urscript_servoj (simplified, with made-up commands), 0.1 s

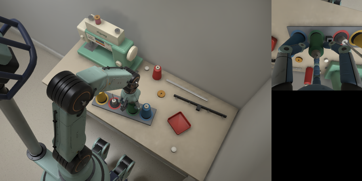R joints 4 2 127 0 39 -77, 336 -28 107, 0 -1 -100, 30 96 -1, 44, tips 0 -32 146, 25 14 146, -25 14 145. Torso joints 143. Base. Camera -53 -358 1230, 36 28 -89, 56 -83 -3
servoj([0.0738, 0.0410, 2.2223, 0.0082, 0.6732, -1.3491])
rq_move(176)
set_thumb([0.000, -0.032, 0.146])
set_index([0.025, 0.014, 0.146])
set_middle([-0.025, 0.014, 0.145])
set_torso([0.143])
set_base([0.000, 0.000, 0.0000])

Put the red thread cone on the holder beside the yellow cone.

rq_move(167)
set_thumb([0.000, -0.033, 0.147])
set_index([0.029, 0.015, 0.146])
set_middle([-0.028, 0.016, 0.146])
set_base([0.000, 0.000, 0.0001])
